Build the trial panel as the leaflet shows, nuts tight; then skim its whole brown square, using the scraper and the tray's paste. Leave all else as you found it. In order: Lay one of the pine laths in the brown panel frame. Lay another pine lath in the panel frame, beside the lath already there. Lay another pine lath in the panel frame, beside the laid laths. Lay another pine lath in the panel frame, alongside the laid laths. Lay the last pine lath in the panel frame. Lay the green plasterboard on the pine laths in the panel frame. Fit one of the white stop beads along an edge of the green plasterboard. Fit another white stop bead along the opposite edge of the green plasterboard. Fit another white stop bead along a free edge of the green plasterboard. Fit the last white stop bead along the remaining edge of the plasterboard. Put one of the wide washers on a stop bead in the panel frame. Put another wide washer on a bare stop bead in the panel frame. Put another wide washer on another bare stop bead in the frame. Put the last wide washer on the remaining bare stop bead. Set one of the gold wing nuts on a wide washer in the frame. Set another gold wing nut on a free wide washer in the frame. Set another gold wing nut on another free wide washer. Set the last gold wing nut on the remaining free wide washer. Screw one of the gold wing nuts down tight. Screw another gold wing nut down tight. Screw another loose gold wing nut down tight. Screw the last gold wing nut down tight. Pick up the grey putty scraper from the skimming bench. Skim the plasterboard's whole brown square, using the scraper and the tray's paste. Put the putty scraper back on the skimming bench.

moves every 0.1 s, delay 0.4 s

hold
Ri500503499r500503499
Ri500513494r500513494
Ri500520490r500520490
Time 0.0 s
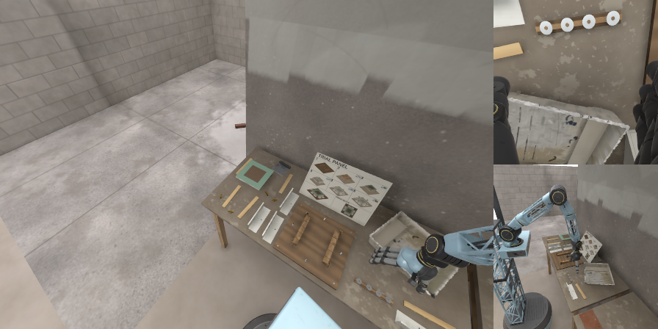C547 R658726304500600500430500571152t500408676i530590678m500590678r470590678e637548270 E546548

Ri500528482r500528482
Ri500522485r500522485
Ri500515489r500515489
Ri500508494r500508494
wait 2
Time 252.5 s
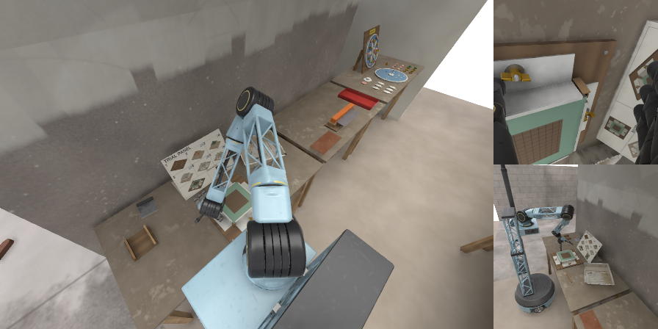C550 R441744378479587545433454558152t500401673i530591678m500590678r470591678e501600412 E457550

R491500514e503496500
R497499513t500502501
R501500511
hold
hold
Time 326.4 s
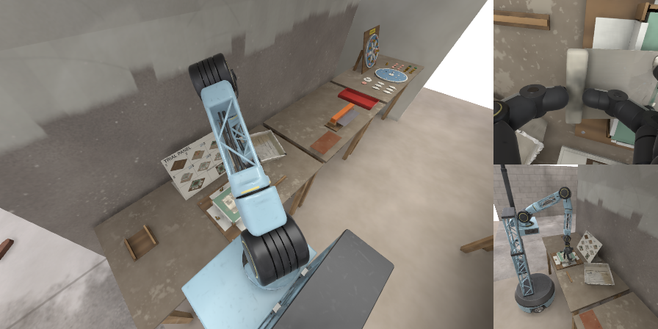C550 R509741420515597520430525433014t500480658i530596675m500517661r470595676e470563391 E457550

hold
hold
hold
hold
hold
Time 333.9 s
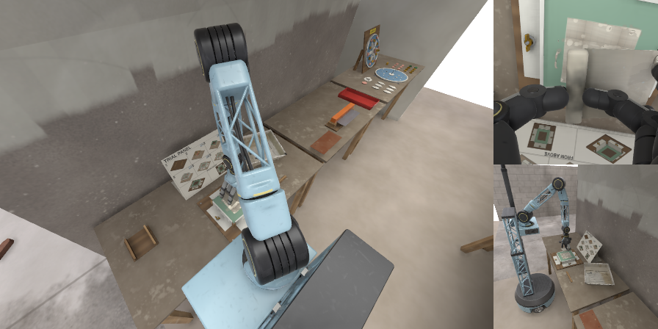C550 R480722401501600508435507424014t500480658i530595676m500518661r470595676e479541379 E457550

R436502492498484502500
R436509492498483502500
R437513492498482502500
R438515492498481502500
R437515493497481502500
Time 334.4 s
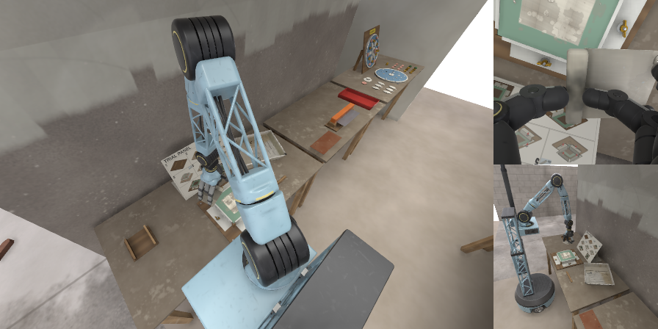C550 R448716396498600505454504411014t500480658i530595676m500518661r470595676e471535369 E457550

R437515493497481501500
R438515494498481501500
R437516494498481501500e477532510
R437517495498482501500e478536511
R438520497497482501500e478541513
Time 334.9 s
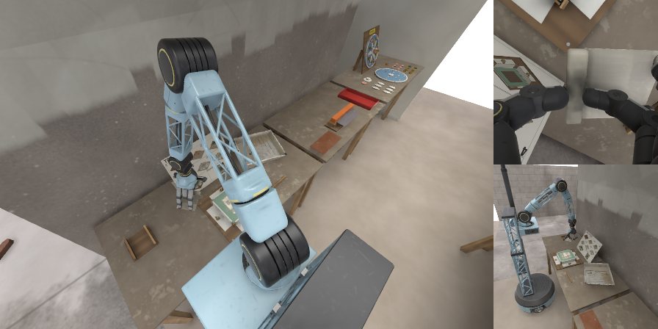C550 R416723392495600500486499401014t500480658i530595676m500518661r470595676e460545373 E457550

R440522501497483501500e478545513
R440525503498484501500e477550512
R441527505499485501500e476554509
R442529506499487501500e474556504
R443529507499488501500
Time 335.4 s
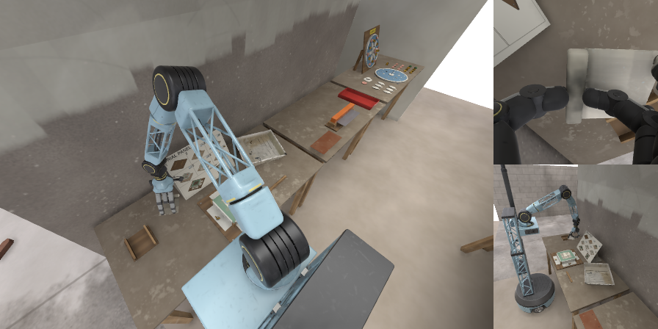C550 R380733390496600492523493403014t500480658i530595676m500518661r470595676e445568381 E457550

R444530507499491501500
R449530506500494501500
R463530504
R477527502501499501500
R491520502
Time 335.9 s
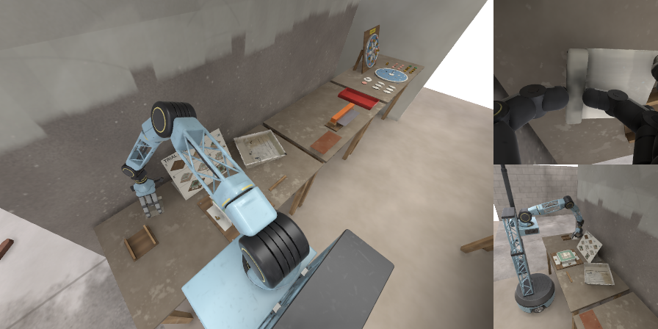C550 R352747393499599489544490411014t500480658i530595676m500518661r470595676e435592383 E457550

R497514501
R500508501
R501506500
R500504500
R500504500
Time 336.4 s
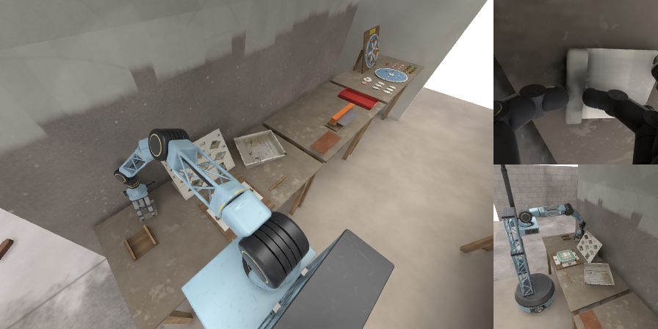C550 R338760394499599488548490413014t500480658i530595676m500518661r470595676e425616378 E457550

hold
hold
R501502499t500506497m500490495
R501500499t500502499m500496498
R501499500t500499500m500501500
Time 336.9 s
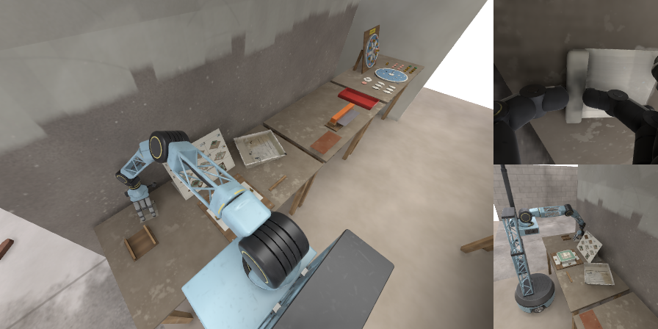C550 R338762394499599489547491412014t500480658i530595676m500518661r470595676e424619378 E457550

R500499500
R500498500t500498500m500502500
hold
Rt500496500i500502499m500504500r500502499
Rt500493500i500515492m500506500r500515492
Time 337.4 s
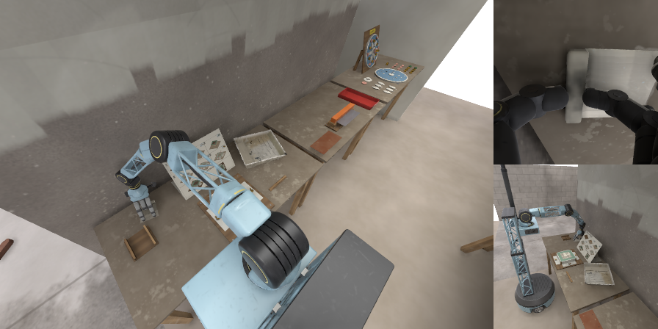C550 R338762394499599489547491412014t500480658i530595676m500518661r470595676e424619378 E457550

Rt500494500i500520489m500506499r500517491
Ri500520488r500516490
Ri500516488r500516489
Ri500511491r500513490
Rr500510492
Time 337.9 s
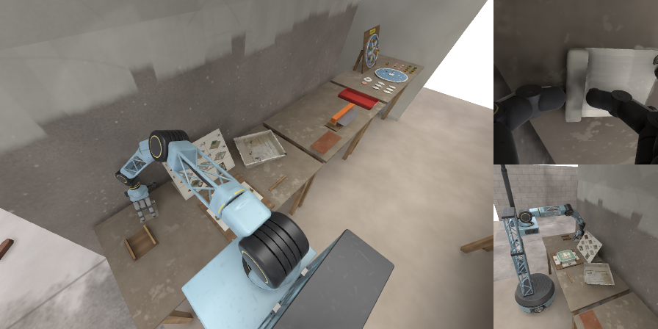C550 R338762394499599489547491412024t500475658i530602672m500523661r470602673e424618378 E457550

Ri500504497
Rr500505496
Ri500501499r500505496
R500499500t500499500m500501500
R501488499t500496500m500504500r500501499
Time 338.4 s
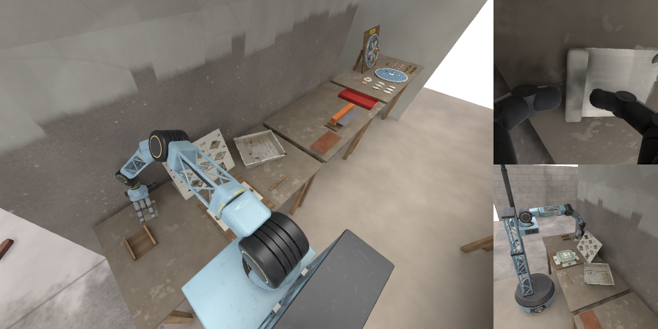C550 R338762394499599489547491412030t500472658i530623658m500526660r470620661e424618378 E457550

R502474498t500492500m500508500
R508461489t500489504m500511504e510458504
R515455478501501500500t500488509m500512509r500502498e512447503
R520455467502502500500t500489513m500512514
R522458458502502499500t500488515m500510514
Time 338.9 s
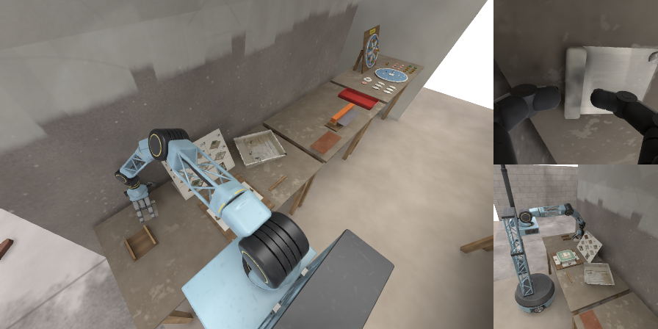C550 R339759394498599489547491412034t500470658i530624657m500527660r470623658e425616378 E457550

R520467449t500488511m500510509
R516476441502501499500t500488506m500510504
R514483437502502498500t500488501m500511501
R513484436502502498500t500489500m500512501
R514484437502502499500t500489499m500512500
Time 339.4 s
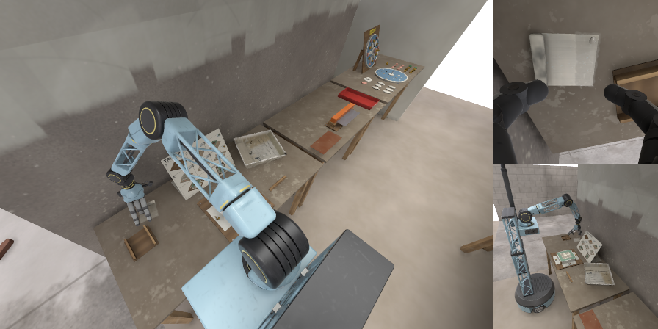C550 R347737379498600492545494411069t500453672i530624657m500546676r470623659e429589377 E457550

R514484437502502499500t500489499m500512500
R514484437502502499500t500488500m500512500
R513484438502501499500t500487500m500512500
R512486446t500488500m500512500
R510489456501501499500t500491500m500511499
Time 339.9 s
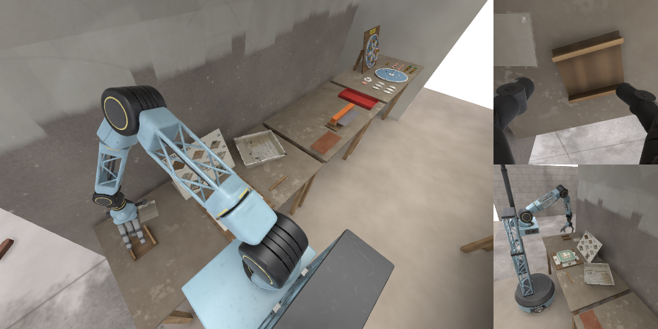C550 R355727343498600497541498409106t500435676i530624657m500564678r470623659e422563353 E457550

R506493473t500490500m500511499
R502497489t500486500m500511500
Rt500491501m500509500
hold
R500500500t500497499
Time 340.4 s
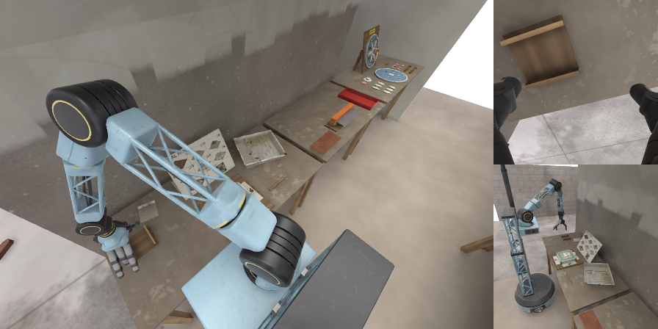C550 R361721319499600500539501408139t500419676i530624657m500581678r470623659e418552333 E457550

hold
hold
hold
Rt500499500
hold
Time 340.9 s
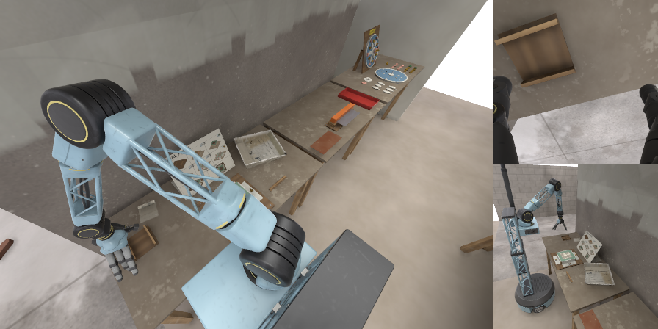C550 R361721318499600500539500408152t500409677i530624657m500590678r470623659e418552334 E457550

hold
hold
hold
hold
hold
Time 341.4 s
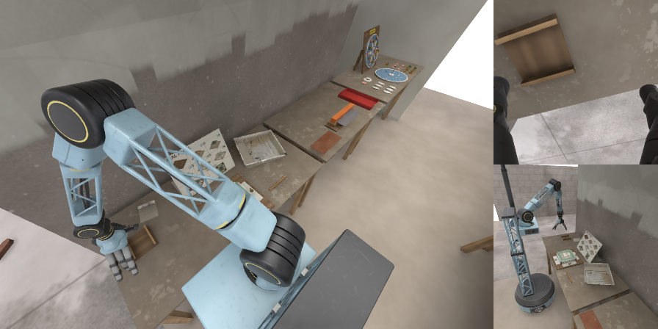C550 R361721318499600500539500408152t500407676i530624657m500590678r470623659e418552334 E457550

hold
hold
hold
hold
hold
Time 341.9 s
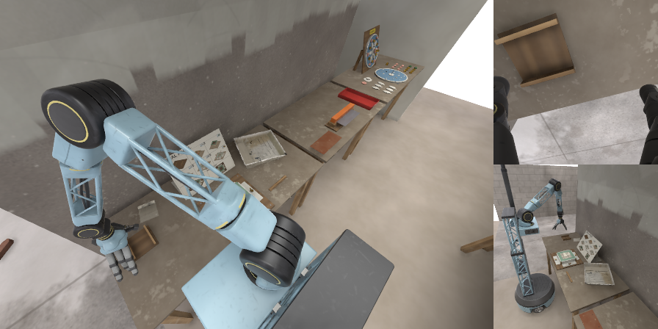C550 R361721318499600500539500408152t500407676i530624657m500590678r470623659e418552334 E457550

hold
hold
hold
hold
hold
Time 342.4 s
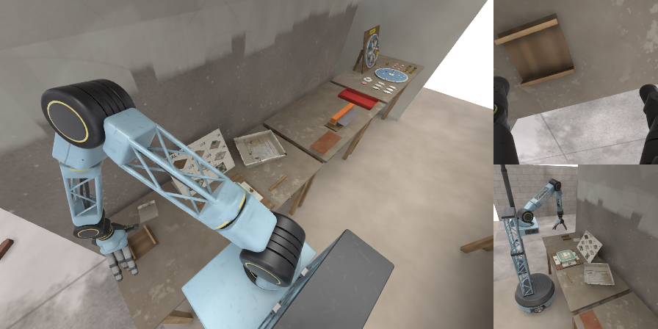C550 R361721318499600500539500408152t500407676i530624657m500590678r470623659e418552334 E457550

done
